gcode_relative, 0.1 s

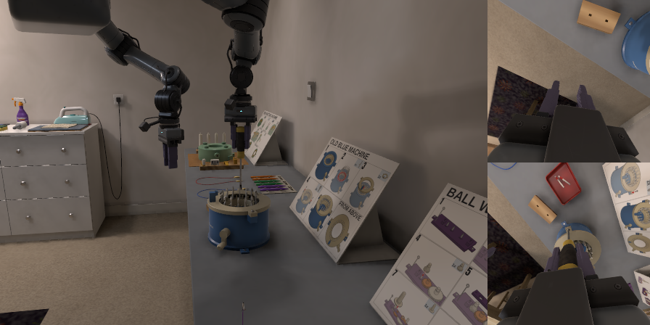R 486 47 266, 0 0 -100, 76 -65 0, 30. L 310 215 189, 0 0 -100, 0 -100 0, 36. Base. Camera -70 -932 473, 49 84 -23, 87 -50 1

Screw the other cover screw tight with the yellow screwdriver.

T1 G91 G1 X0.0 Y0.0 Z0.0 A0.0 B0.0 C0.0 S0.0
